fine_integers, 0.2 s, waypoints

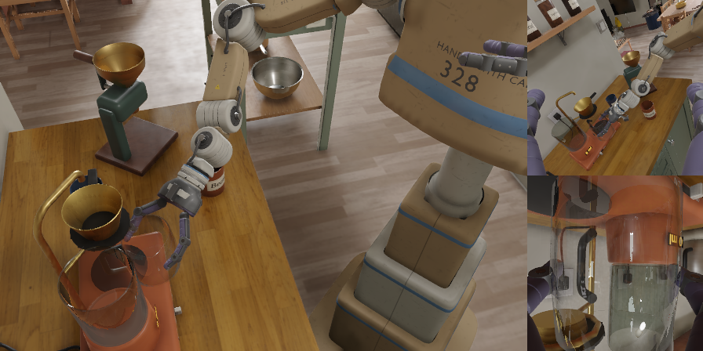R 573 -411 110, 89 4 -45, -4 100 1, 92, tips 0 -54 146, 0 55 147. L 279 -14 562, 8 -99 -15, -93 -2 -37, 126, tips 0 75 146, 0 -74 147. Camera 845 75 897, -53 -40 -75, -61 79 0
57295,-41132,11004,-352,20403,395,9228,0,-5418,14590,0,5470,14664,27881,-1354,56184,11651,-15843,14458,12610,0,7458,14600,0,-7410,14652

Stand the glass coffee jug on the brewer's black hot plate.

59173,-43699,10990,-339,20408,374,7727,0,-2194,14283,0,291,13586,27863,-1352,56188,11633,-15842,14473,12610,0,7458,14600,0,-7410,14652
